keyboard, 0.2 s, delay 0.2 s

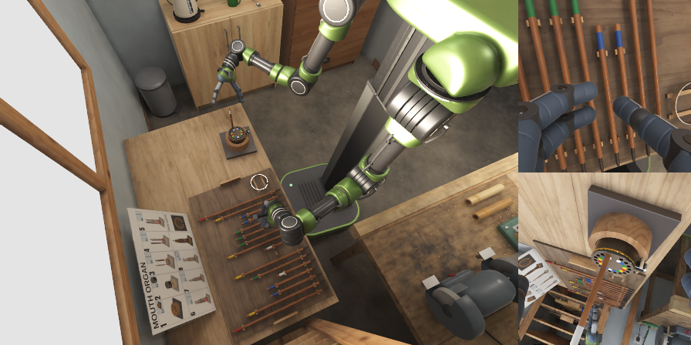R -155 975 872, 1 73 -68, 82 38 43, 126, tips 0 -75 146, 12 74 147, -12 74 147. L 15 1024 313, -33 93 17, -15 -23 96, 13, tips 0 16 146, 12 -15 146, -12 -14 147. Base. Camera 1911, 0 90 45, 100 0 0

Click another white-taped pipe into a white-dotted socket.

L> d7 f21 s32 q3 l5
